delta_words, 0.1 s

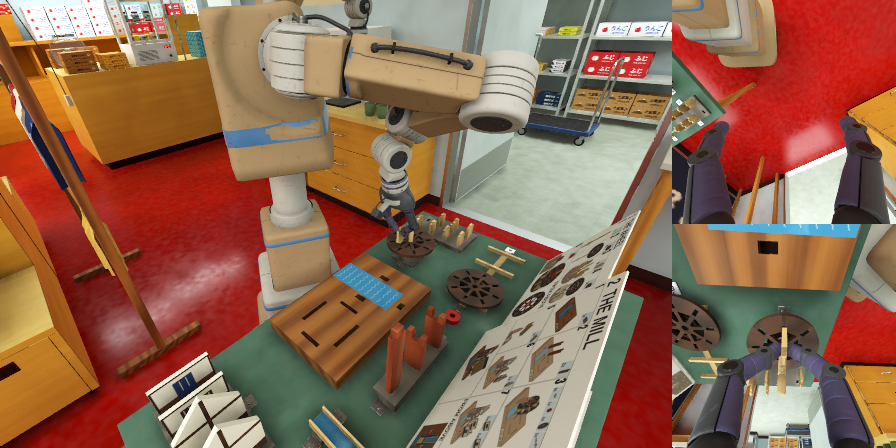R 145 482 692, 18 97 19, -71 0 71, 0, tips 0 -9 145, 0 8 146. L 69 233 1211, 0 100 0, -27 0 96, 126, tips 0 75 146, 0 -74 147. Base. Camera 597, -2 55 84, 100 4 0

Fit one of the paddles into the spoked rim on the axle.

R right 1 down 10 near 2 tipaway 0 open 1t500513494i500480490 L away 1 B500500500
